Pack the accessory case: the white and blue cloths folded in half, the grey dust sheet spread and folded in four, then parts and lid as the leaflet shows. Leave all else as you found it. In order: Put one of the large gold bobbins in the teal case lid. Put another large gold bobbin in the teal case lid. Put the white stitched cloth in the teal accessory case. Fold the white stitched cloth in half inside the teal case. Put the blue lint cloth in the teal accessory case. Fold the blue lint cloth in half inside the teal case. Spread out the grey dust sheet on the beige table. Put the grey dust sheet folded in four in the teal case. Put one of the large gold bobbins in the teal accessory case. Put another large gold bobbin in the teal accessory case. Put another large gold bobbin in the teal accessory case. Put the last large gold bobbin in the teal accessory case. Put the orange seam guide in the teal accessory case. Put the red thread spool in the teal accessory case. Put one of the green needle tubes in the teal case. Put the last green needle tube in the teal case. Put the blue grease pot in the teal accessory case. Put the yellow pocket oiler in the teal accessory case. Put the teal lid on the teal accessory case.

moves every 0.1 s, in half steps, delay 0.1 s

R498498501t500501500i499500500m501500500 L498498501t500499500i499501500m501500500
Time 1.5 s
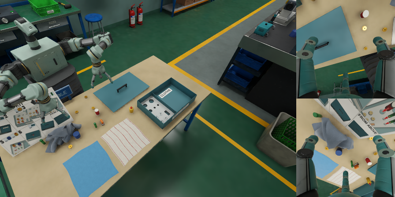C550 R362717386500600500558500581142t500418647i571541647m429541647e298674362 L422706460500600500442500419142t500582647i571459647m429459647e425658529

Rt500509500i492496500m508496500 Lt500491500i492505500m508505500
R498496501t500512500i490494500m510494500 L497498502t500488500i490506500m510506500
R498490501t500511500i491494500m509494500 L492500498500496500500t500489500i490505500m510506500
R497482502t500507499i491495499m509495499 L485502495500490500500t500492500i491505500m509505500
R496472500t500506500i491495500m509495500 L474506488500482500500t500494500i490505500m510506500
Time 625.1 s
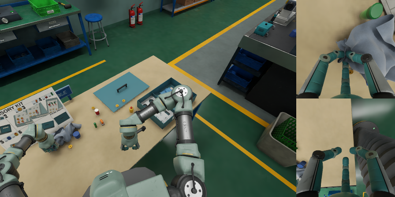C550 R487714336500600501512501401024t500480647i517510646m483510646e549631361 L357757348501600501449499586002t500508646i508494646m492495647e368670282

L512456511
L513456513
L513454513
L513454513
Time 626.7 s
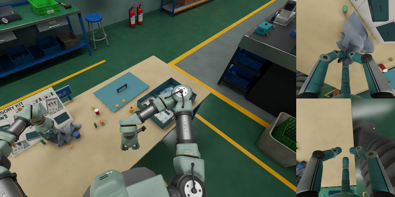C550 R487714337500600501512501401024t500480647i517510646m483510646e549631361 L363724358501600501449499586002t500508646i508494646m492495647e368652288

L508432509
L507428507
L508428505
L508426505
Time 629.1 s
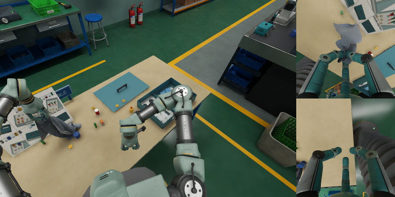C550 R488714337500600501512501401024t500480647i517510646m483510646e549631361 L366687363501600501449500586002t500508646i508494646m492495647e373630292

hold
hold
hold
hold
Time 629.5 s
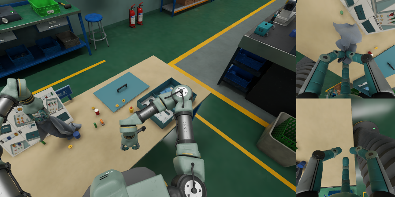C550 R487714337500600501512501401024t500480647i517510646m483510646e549631361 L366687363501600501449500586002t500508646i508494646m492495647e373630291

hold
hold
L503494498
L504484500501500502500
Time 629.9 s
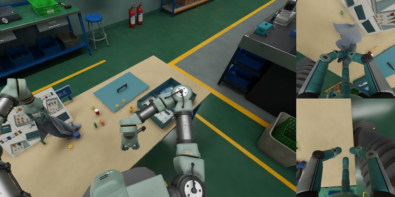C550 R487714337500600501512501401024t500480647i517510646m483510646e549631361 L366687363501600501449500586002t500508646i508494646m492495647e373630291

L504470500502500503500
L507454503506500506500
L507442503509500506500
L508432505509500506500
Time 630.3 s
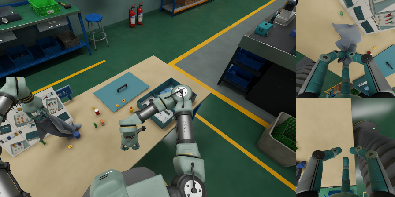C550 R487714337500600501512501401024t500480647i517510646m483510646e549631361 L366683363499600502449498586002t500508646i508494646m492495647e373628291

L508428505509500506500
L510426505509500506500
L510426505509500506500
L510428505509500506500
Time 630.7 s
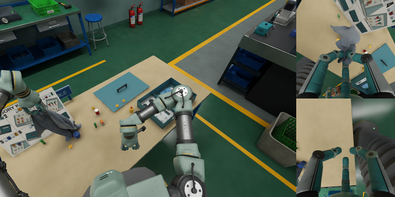C550 R488714336500600501512501401024t500480647i517510646m483510646e549631361 L366672365496600507449491585002t500508646i508494646m492495647e374622290

L509428506510500508500
L509428506510500508500
L508428505510500508500
L508426505510500508500
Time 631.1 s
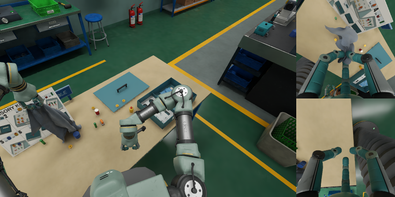C550 R488714337500600501512501401024t500480647i517510646m483510646e549631361 L367661366492599513449485585002t500508646i508494645m492495647e375616289

L508426505512500507500
L508426505512500507500
L508426505512500507500
L508428505510500508500
